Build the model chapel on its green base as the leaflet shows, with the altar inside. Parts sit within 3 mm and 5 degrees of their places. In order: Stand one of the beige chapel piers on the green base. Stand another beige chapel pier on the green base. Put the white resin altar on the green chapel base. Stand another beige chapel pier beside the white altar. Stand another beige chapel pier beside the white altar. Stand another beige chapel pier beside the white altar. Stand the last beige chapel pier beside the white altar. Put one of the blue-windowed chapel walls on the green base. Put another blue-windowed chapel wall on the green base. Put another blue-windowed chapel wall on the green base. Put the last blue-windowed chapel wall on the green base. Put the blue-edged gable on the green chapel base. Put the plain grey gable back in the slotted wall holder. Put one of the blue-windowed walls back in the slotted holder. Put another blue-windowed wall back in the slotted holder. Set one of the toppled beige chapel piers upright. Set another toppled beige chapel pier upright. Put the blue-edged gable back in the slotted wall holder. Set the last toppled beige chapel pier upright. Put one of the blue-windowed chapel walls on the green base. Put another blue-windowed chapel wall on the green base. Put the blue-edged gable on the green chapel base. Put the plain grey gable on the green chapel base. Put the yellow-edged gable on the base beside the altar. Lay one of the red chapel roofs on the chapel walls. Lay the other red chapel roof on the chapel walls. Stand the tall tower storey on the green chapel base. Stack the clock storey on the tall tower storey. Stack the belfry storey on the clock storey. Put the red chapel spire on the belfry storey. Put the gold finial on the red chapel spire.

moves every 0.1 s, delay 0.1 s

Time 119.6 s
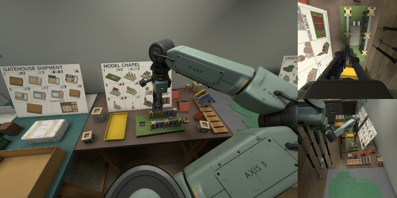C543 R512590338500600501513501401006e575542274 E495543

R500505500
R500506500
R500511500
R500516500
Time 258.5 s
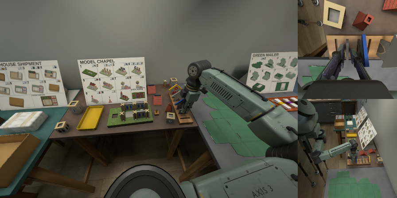C543 R553610346500600500491500600016e585563262 E495543

R500500500
R500500500500500500484
hold
hold
hold
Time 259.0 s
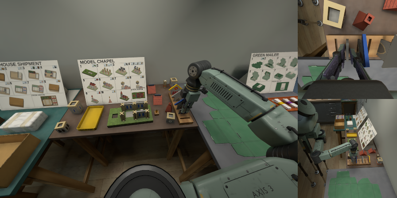C543 R553610346500600500491500600011e585562262 E495543

hold
hold
hold
hold
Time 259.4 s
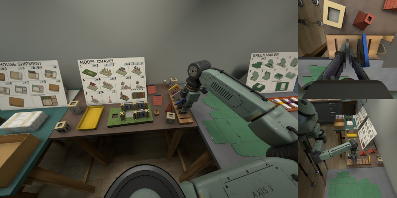C543 R553610346500600500491500600006e585562262 E495543

R500495500
R500490500
R500486500
R499483500
R499475500
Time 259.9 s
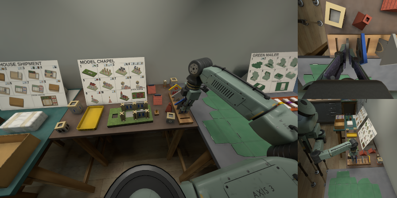C543 R554607346500600500491500600006e585561262 E495543

R500465500e495481501
R500455500e493476502
R499449500e491474504
R490449499e489473506
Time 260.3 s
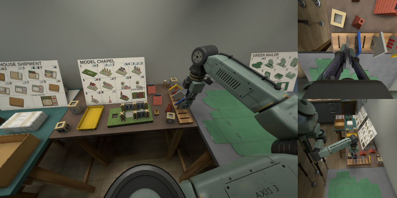C543 R553593346500600500492500600006e583554263 E495543

R480457497500499500500e489476507
R463475495e490482509
R452494494500499500500e492489511
R445504493e492491514
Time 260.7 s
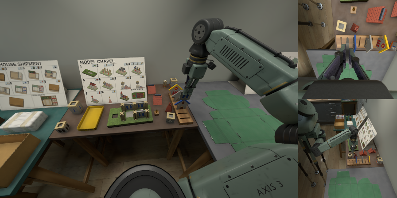C543 R545576345500600500491500600006e579545266 E495543

R443506493e491492517
R444506493500499501500e489491518
R443507493e487491521
R444506493500499501500
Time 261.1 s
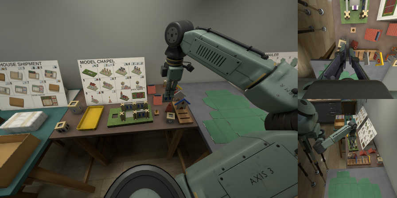C543 R522578342501600500490500599006e575540272 E495543

R445506493e486502533
R445506492500499500500e483503536
R445506493e480505538
R446506493500499501500e476506539
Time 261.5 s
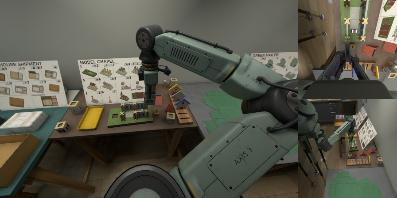C543 R499580339501600500488500599006e568539285 E495543

R449506493e475502534
R460506495500499501500
R470505496e482503521
R481506498e490510517
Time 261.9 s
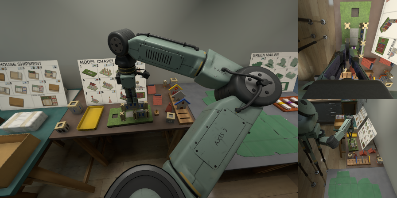C543 R478583336501600500487500599006e559539299 E495543

R489507499e494512514
R494507499
R497505499
R499504500
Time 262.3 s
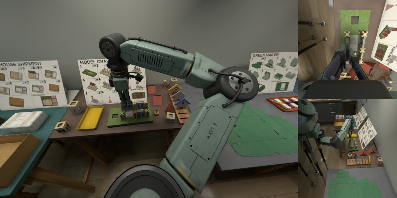C543 R473585336500600500487500599006e556543304 E495543

hold
R500502500
hold
hold
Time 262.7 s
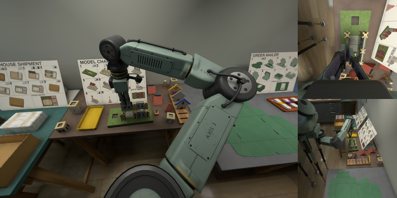C543 R472587336500600500487500599006e556544305 E495543

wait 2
R501504500499499500500
R501509500
R501510500499500500500
R500509500
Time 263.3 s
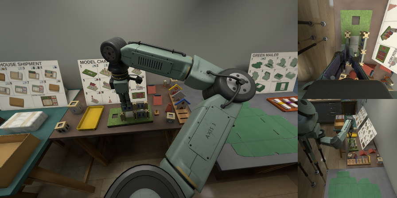C543 R473589336500600500486500599006e556545305 E495543

R500507500
R500507500
R500509500
R500513500
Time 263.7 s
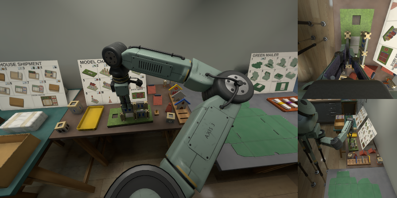C543 R473592336500600499486501599006e556547306 E495543

R500517500e501505501
R500519500e502506501
R500520500e503508501
R500520500e502509502
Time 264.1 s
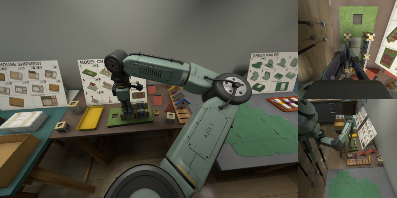C543 R473599336500600499486501599006e557549306 E495543

R500516500e502507501
R500511500e501505501
Re501502500
R500502500
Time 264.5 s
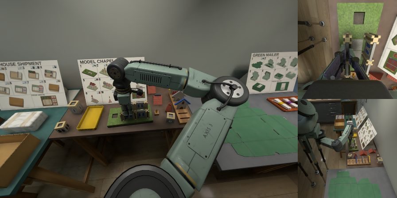C543 R473605336500600499486501599006e558552307 E495543

hold
hold
R500500500500500500510
hold
hold
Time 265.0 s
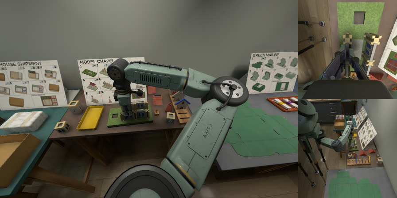C543 R473606336500600499486501599006e558552307 E495543

hold
hold
R500495500
R501488500
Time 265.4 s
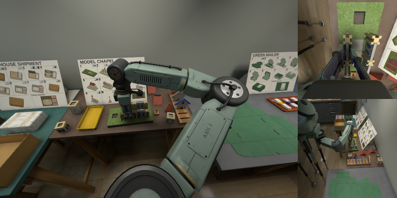C543 R473606336500600499486501599016e558552307 E495543

R503476501
R509469502500500500503e502488492
R525473506e513493484
R542483510e523502476
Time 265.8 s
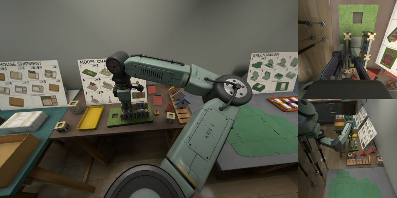C543 R474597336500600499486500599017e558549305 E495543

R552491513499501500500e528508472
R553495513500502500500e526510472
R554495513e524511473
R554495513500501499500e519500470
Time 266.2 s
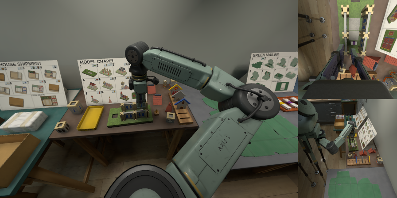C543 R493592341499600499488501599019e568551294 E495543

R553495513500501499500e515491468
R554494514e513493471
R553494513e512502478
R553495513500501499500e510506483
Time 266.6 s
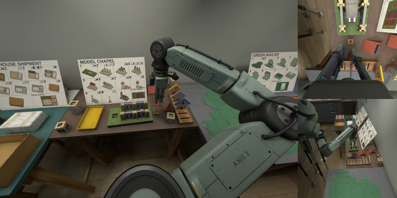C543 R516589346499600500489500599019e576551282 E495543

R553495513500502499500e507497481
R551495512e504489481
R548496512501501499500e503492485
R542498511e503500492
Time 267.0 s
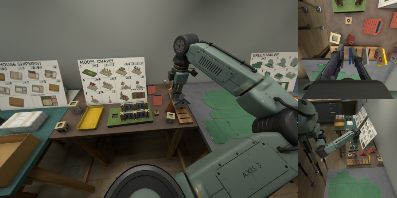C543 R538587351499600499491501600019e579550274 E495543

R531502508e503505496
R519506505500501500500e502504498
R510508503
R504507501
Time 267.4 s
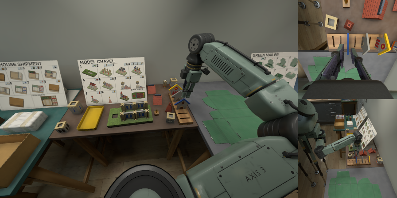C543 R551588354499600500491500600019e580551272 E495543

R501505500501500499500
R500503500
R500502500
hold
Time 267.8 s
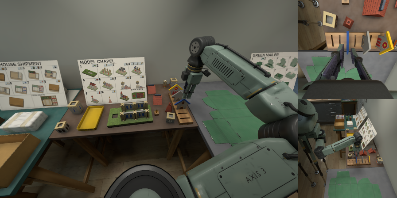C543 R552590355500600500492500600019e580552272 E495543

hold
hold
R500504500
R500509501
R500516501
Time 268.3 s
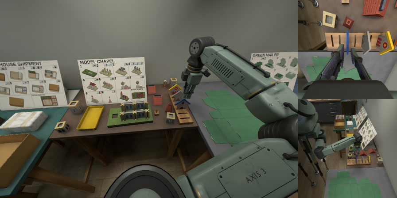C543 R552591355500600500492500600019e580553272 E495543

R500520500
R500520500
R500515500e502506499
R500509500e501501498
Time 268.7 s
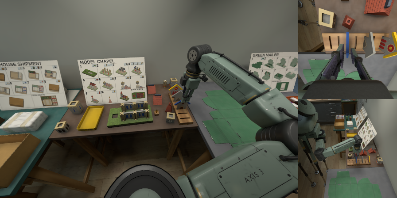C543 R552598355500600500492500600019e582557271 E495543

hold
R500500500
R500500500500500500481
hold
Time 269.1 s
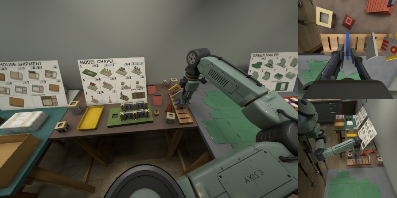C543 R552601355500600500492500600019e582557271 E495543

hold
hold
hold
hold
